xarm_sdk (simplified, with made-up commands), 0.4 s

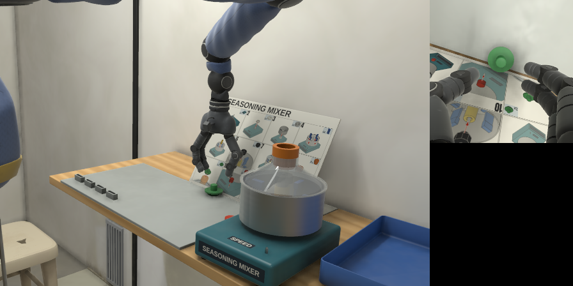R 905 -140 93, 0 1 -100, 6 100 1, 67, tips 0 -46 177, 15 44 178, -15 44 178. Base. Camera -327 -744 523, 87 43 -25, 45 -89 5
arm.set_servo_cartesian([905.2, -140.3, 93.1, 179.6, -0.2, 176.8])
arm.set_gripper_position(375)
arm.move_thumb(0.0, -45.6, 176.5)
arm.move_index(15.2, 44.1, 178.0)
arm.move_middle(-15.2, 44.1, 178.1)
base.move(0.0, 0.0, 0.0)

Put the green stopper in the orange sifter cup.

arm.set_servo_cartesian([905.0, -141.0, 77.2, 179.6, -0.1, 176.8])
arm.set_gripper_position(300)
arm.move_thumb(0.0, -38.0, 176.6)
arm.move_index(15.2, 36.6, 178.0)
arm.move_middle(-15.2, 36.6, 178.2)
